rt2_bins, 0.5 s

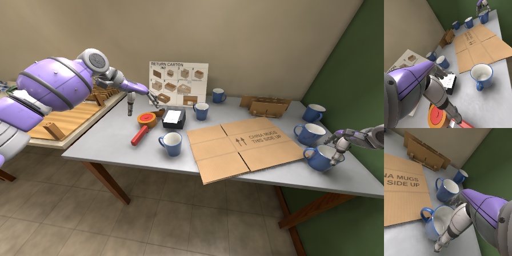R 578 -502 874, -1 0 -100, 93 -36 -1, 72, tips 15 -12 123, 15 106 124, 6 43 75, -10 40 66. L 619 279 984, 0 0 -100, -64 76 0, 96, tips 15 12 123, 21 -106 124, 4 -106 125, -13 -107 122. Base. Head 7 41. Camera 180 11 1290, 75 10 -66, 13 -99 0

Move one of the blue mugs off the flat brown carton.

0 128 128 127 128 128 128 112 128 138 129 128 117 129 128 128 128 128 128 128 128 128 128 128 128 128 0 128 128 128 128 128 128 128 128 128 128 128 128 128 128 128 128 128
